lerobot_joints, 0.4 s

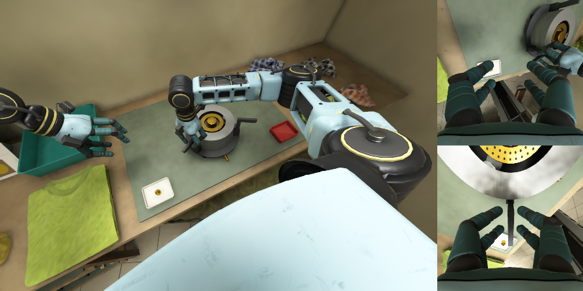R joints 67 42 -80 106 74 -89 -142, 440 -139 155, -2 2 -100, -91 -40 1, 22, tips 19 -19 131, 19 19 131, -19 19 131, -19 -19 131. L joints 88 43 -88 96 -71 70 -48, 488 76 266, -5 -47 -88, -10 -88 47, 52, tips 19 34 131, 19 -34 131, -19 -34 131, -19 34 131. Torso joints 780. Base. Head -34 59. Camera 111 -38 665, 43 -29 -86, -56 -83 0
{"right_j1.pos": 67.5, "right_j2.pos": 42.5, "right_j3.pos": -80.0, "right_j4.pos": 106.0, "right_j5.pos": 74.4, "right_j6.pos": -88.6, "right_j7.pos": -141.7, "right_grip.pos": 20, "right_thumb_x.pos": 18.7, "right_thumb_y.pos": -19.2, "right_thumb_z.pos": 131.0, "right_index_x.pos": 18.6, "right_index_y.pos": 19.3, "right_index_z.pos": 131.5, "right_middle_x.pos": -18.6, "right_middle_y.pos": 19.2, "right_middle_z.pos": 131.2, "right_ring_x.pos": -18.6, "right_ring_y.pos": -18.8, "right_ring_z.pos": 131.1, "left_j1.pos": 87.9, "left_j2.pos": 43.3, "left_j3.pos": -88.5, "left_j4.pos": 96.0, "left_j5.pos": -71.5, "left_j6.pos": 70.3, "left_j7.pos": -47.6, "left_grip.pos": 47, "left_thumb_x.pos": 18.6, "left_thumb_y.pos": 34.1, "left_thumb_z.pos": 131.2, "left_index_x.pos": 18.6, "left_index_y.pos": -34.1, "left_index_z.pos": 131.5, "left_middle_x.pos": -18.6, "left_middle_y.pos": -34.1, "left_middle_z.pos": 131.5, "left_ring_x.pos": -18.6, "left_ring_y.pos": 33.9, "left_ring_z.pos": 131.3, "t1.pos": 780.3, "forward.pos": 0.0, "left.pos": 0.0, "turn_left.pos": 0.0, "pan.pos": -33.9, "tilt.pos": 59.0}

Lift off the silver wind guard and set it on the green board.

{"right_j1.pos": 70.0, "right_j2.pos": 43.7, "right_j3.pos": -77.1, "right_j4.pos": 106.2, "right_j5.pos": 78.8, "right_j6.pos": -93.1, "right_j7.pos": -136.9, "right_grip.pos": 34, "right_thumb_x.pos": 18.8, "right_thumb_y.pos": -29.4, "right_thumb_z.pos": 131.0, "right_index_x.pos": 18.6, "right_index_y.pos": 29.8, "right_index_z.pos": 131.5, "right_middle_x.pos": -18.6, "right_middle_y.pos": 29.7, "right_middle_z.pos": 131.2, "right_ring_x.pos": -18.6, "right_ring_y.pos": -29.5, "right_ring_z.pos": 131.1, "left_j1.pos": 86.7, "left_j2.pos": 36.4, "left_j3.pos": -89.6, "left_j4.pos": 93.0, "left_j5.pos": -73.9, "left_j6.pos": 67.4, "left_j7.pos": -44.2, "left_grip.pos": 47, "left_thumb_x.pos": 18.6, "left_thumb_y.pos": 34.4, "left_thumb_z.pos": 131.2, "left_index_x.pos": 18.6, "left_index_y.pos": -34.5, "left_index_z.pos": 131.5, "left_middle_x.pos": -18.6, "left_middle_y.pos": -34.5, "left_middle_z.pos": 131.5, "left_ring_x.pos": -18.6, "left_ring_y.pos": 34.2, "left_ring_z.pos": 131.5, "t1.pos": 780.3, "forward.pos": 0.0, "left.pos": -0.1, "turn_left.pos": 0.0, "pan.pos": -33.9, "tilt.pos": 59.0}
